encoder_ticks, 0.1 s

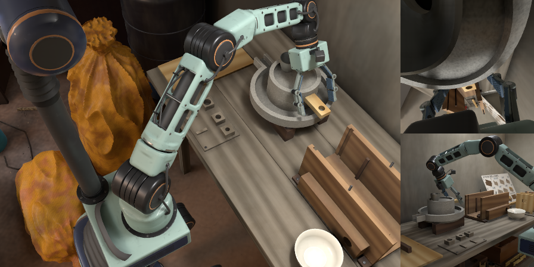R joints -26 46 -15 64 -21 82 -69, 616 42 146, -2 -54 -84, 100 -2 -1, 104. Torso joints 240. Base. Camera -54 -475 1070, 27 52 -81, 87 -49 -2
1747,2572,1874,2776,1811,2976,1260,104,240,0,0,2048

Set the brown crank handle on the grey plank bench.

1747,2572,1874,2776,1811,2976,1260,108,240,0,0,2048
